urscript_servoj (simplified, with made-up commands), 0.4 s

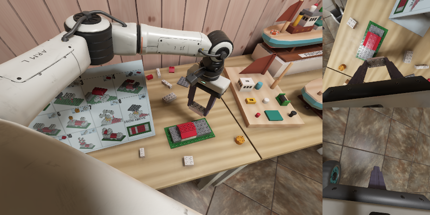R joints -16 9 10 28 -86 -3 -99, 73 -423 333, 19 -27 -94, -5 -96 26, 0. L joints 86 14 -97 71 -92 81 -138, 531 55 836, 0 0 -100, 27 96 0, 63. Torso joints 343. Base. Head 25 52. Camera 138 32 1305, 56 26 -79, 42 -91 0
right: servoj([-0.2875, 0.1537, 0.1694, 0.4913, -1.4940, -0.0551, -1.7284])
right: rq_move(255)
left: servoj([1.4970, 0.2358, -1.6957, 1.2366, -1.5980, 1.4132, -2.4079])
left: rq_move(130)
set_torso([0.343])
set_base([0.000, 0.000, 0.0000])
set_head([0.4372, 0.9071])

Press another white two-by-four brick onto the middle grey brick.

left: servoj([1.4975, 0.2379, -1.7042, 1.3230, -1.6068, 1.4150, -2.6220])
left: rq_move(150)
set_base([0.000, 0.000, 0.0002])
